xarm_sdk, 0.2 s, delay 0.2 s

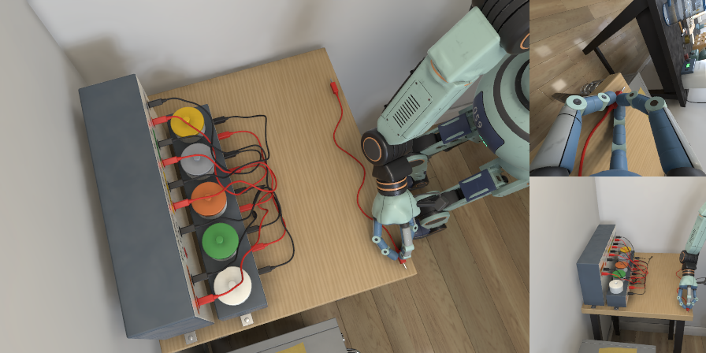R 365 269 16, -3 76 -64, 85 36 39, 5, tips 0 -11 145, 5 3 142, -10 9 146. Camera 668 385 1026, -6 -33 -94, -97 22 -2
arm.set_servo_cartesian([364.5, 268.7, 16.0, 149.1, -41.3, 134.8])
arm.set_gripper_position(28)
arm.move_thumb(0.0, -11.0, 144.8)
arm.move_index(5.1, 3.0, 142.1)
arm.move_middle(-10.4, 9.4, 145.6)

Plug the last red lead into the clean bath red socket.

arm.set_servo_cartesian([365.0, 268.4, 19.2, 149.1, -41.1, 134.8])
arm.set_gripper_position(0)
arm.move_thumb(0.0, -2.2, 140.8)
arm.move_index(-2.6, -1.9, 137.0)
arm.move_middle(2.9, -3.8, 135.7)
